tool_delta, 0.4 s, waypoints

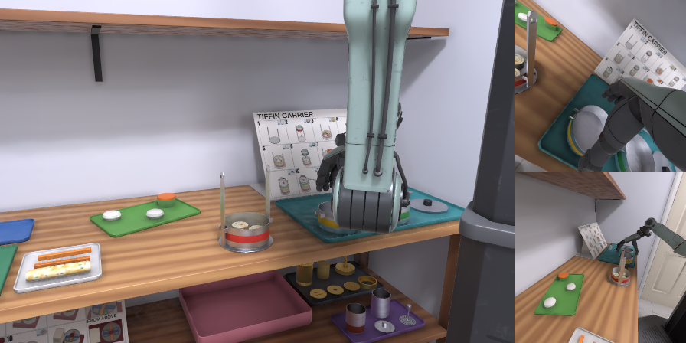R 212 340 1020, 0 100 0, -39 0 92, 115, tips 19 -20 144, 27 133 145, 5 133 146, -16 133 141. Base. Camera 433, 0 26 97, 100 -1 0

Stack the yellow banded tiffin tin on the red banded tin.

R499500543500500501500t500500500i500500500m500500500r500500499
